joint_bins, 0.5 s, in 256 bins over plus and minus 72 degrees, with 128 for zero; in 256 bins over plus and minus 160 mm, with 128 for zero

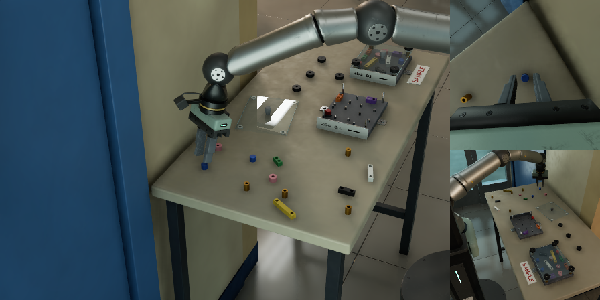R joints 61 70 -3 43 12 56 -38, 423 -659 842, 21 -12 -97, -50 -87 0, 28. Torso joints 520. Camera 1689 48 1849, -73 -38 -57, -44 90 -3

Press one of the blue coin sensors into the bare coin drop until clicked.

128 131 128 127 128 125 128 66 128
